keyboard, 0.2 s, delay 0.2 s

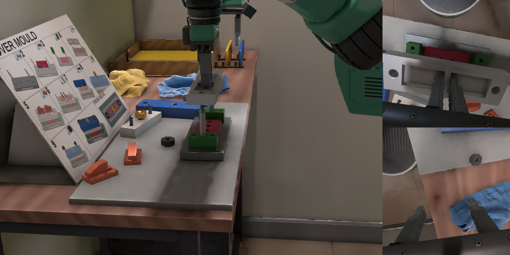R 73 276 1423, 0 100 0, -99 0 15, 69. L 22 295 1103, 0 100 0, -15 0 -99, 8. Base. Camera 1298, -1 34 94, 100 3 0

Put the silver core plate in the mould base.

L> f19 x8
